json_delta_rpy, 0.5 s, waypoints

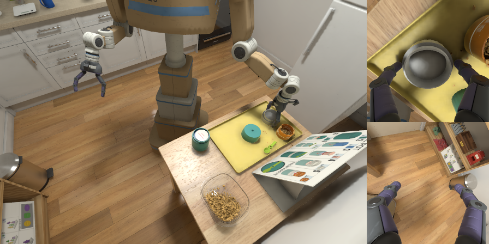R 380 -339 208, 61 -13 -78, 19 -93 31, 106, tips 0 -62 146, 0 61 147. L 196 594 24, 0 0 -100, 98 18 0, 103, tips 0 60 146, 0 -59 147. Base. Camera 871 262 805, -56 -15 -82, -23 97 -2

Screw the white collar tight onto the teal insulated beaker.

{"right": {"position": {"x": -0.1, "y": 0.0, "z": 0.1}, "thumb": {"thumb_x": 0.0, "thumb_y": 0.3, "thumb_z": -0.6}, "index": {"index_x": 0.0, "index_y": 0.1, "index_z": 0.5}}, "left": {"position": {"x": -0.1, "y": 0.1, "z": 0.0}, "grip": 0.56, "thumb": {"thumb_x": 0.0, "thumb_y": -23.8, "thumb_z": 0.0}, "index": {"index_x": 0.0, "index_y": 38.8, "index_z": -3.2}}}
